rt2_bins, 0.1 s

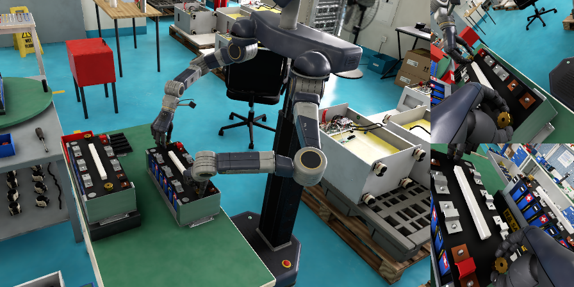R 454 -166 134, 0 1 -100, 78 63 1, 22, tips 15 28 124, 23 64 125, 6 65 125, -10 40 66, -22 39 59. L 450 169 133, 1 1 -100, 19 98 1, 19, tips 16 -30 124, 24 -65 125, 7 -64 125, -10 -40 63, -21 -39 57. Base. Camera 869 1010 962, -41 -73 -55, -89 46 6

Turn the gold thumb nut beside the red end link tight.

0 128 128 127 129 127 119 243 129 131 126 128 127 128 127 126 127 128 128 127 128 128 128 128 128 128 128 128 120 244 128 128 128 128 128 128 128 128 128 128 128 128 128 128 128 128 128 128
